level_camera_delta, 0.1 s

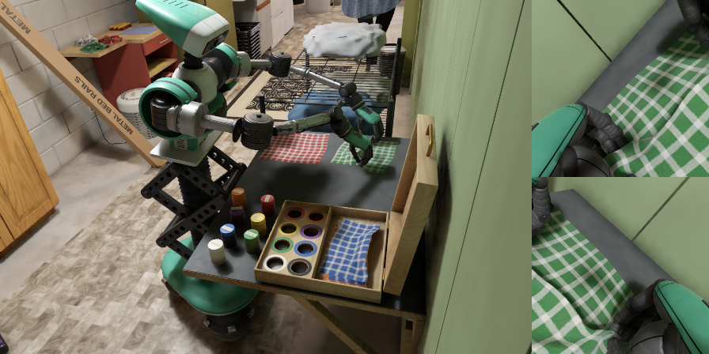R 291 811 1316, 1 100 4, 99 -1 -16, 0, tips 16 41 123, 21 56 125, 4 56 125, -12 51 122, -27 53 109. L 363 821 1492, 3 100 -6, -78 6 62, 31, tips 15 -26 124, 21 -71 125, 4 -73 125, -13 -70 122, -28 -72 109. Base. Camera 837, -4 55 84, 100 8 0

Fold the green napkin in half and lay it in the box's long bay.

R501500500t500506498i500495498m500499500r500500500l500501500 L500501500500500500493t501496500i500503500m500503500r500503500l500502500 B500500500
